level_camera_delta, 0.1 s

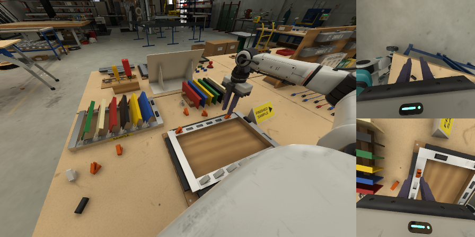R 261 397 494, -1 100 0, 43 0 -90, 29. L -470 314 -16, 0 100 0, -74 0 68, 29. Base. Head -34 43. Camera 482, 0 68 73, 100 0 0

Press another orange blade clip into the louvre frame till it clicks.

R467491510500472500509 L500500500 B500500500 E501500
